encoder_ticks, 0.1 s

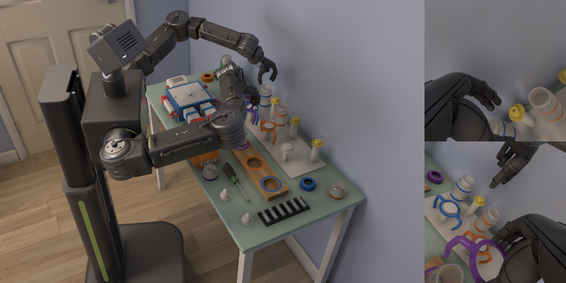R joints 101 -1 -93 87 68 -68 63, 492 176 232, 0 0 -100, 85 52 0, 55, tips 13 6 105, 18 74 105, 3 74 105, -10 70 102, -23 70 92. L joints 113 55 -110 96 68 -72 70, 601 316 240, 0 -1 -100, -91 -42 0, 43, tips 13 -11 105, 20 -67 106, 6 -67 105, -8 -34 56, -18 -33 50. Torso joints 650. Base. Camera 241 -1026 1147, 8 74 -67, 99 -10 0
3198,2038,990,3041,2825,1271,2769,55,13,6,105,18,74,105,3,74,105,-10,70,102,-23,70,92,3328,2670,792,3137,2823,1233,2844,43,13,-11,105,20,-67,106,6,-67,105,-8,-34,56,-18,-33,50,650,0,0,2048

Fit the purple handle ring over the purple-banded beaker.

3134,2031,940,3061,2750,1318,2798,41,13,15,104,18,69,105,3,71,105,-10,69,102,-23,70,92,3329,2670,793,3137,2823,1232,2844,44,13,-11,105,20,-67,106,6,-68,105,-9,-34,56,-18,-33,51,650,0,0,2048
